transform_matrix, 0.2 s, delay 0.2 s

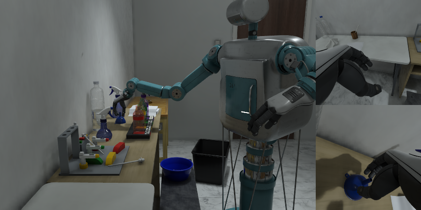R 496 -682 806, 0 0 -100, 54 -84 0, 33, tips 15 23 124, 21 71 125, 4 71 125. L 444 429 1008, 10 -52 -85, -98 -17 -1, 50, tips 15 -14 124, 24 -79 125, 6 -79 125. Base. Camera 995 956 1225, -41 -89 -21, -90 43 -2
right matrix: 0.844 0.536 -0.002 0.496 0.536 -0.844 -0.005 -0.682 -0.004 0.003 -1.000 0.806; gripper: 0.033; thumb: 0.015 0.023 0.124; index: 0.021 0.071 0.125; middle: 0.004 0.071 0.125
left matrix: 0.145 -0.985 0.098 0.444 -0.834 -0.175 -0.524 0.429 0.533 -0.006 -0.846 1.008; gripper: 0.050; thumb: 0.015 -0.014 0.124; index: 0.024 -0.079 0.125; middle: 0.006 -0.079 0.125
base: 0.000 0.000 0.000

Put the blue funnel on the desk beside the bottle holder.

right gripper: 0.022; thumb: 0.015 0.028 0.124; index: 0.021 0.065 0.125; middle: 0.004 0.064 0.125
left matrix: 0.145 -0.985 0.098 0.444 -0.834 -0.175 -0.524 0.429 0.533 -0.006 -0.846 1.007; thumb: 0.015 -0.015 0.125
